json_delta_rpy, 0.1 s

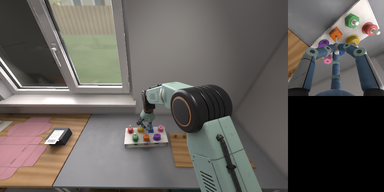R 534 211 199, -2 4 -100, 91 41 0, 7, tips 0 -11 146, 11 6 147, -9 5 146. Base. Camera 57 213 799, 81 3 -58, 4 -100 0

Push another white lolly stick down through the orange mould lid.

{"arm": {"position": {"x": -0.2, "y": 0.2, "z": -3.6}, "grip": 0.00}}
